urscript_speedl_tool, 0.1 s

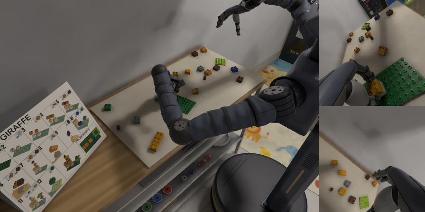R 346 592 1162, 0 100 0, -71 0 70, 96, tips 15 -12 123, 21 106 124, 4 106 125, -13 107 122, -28 104 102. L 71 837 946, 0 100 0, -53 0 -85, 27, tips 15 -25 124, 23 -67 125, 6 -67 125, -10 -43 56, -22 -41 51. Camera 889, 0 70 72, 100 0 0

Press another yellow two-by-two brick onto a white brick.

speedl(in_tool([0.000, 0.000, 0.000, 0.00, 0.00, 0.00]), a=5) # right
rq_move(0) # right
set_thumb([0.000, 0.000, 0.000]) # right
set_index([0.000, 0.000, 0.000]) # right
set_middle([0.000, 0.000, 0.000]) # right
set_ring([0.000, 0.000, 0.000]) # right
set_little([0.000, 0.000, 0.000]) # right
speedl(in_tool([-0.001, 0.001, -0.023, 0.00, 0.00, 0.00]), a=5) # left
rq_move(177) # left
set_thumb([0.000, 0.014, 0.000]) # left
set_index([0.002, -0.014, 0.001]) # left
set_middle([-0.001, -0.013, 0.002]) # left
set_ring([0.000, 0.000, 0.000]) # left
set_little([0.000, 0.000, 0.000]) # left
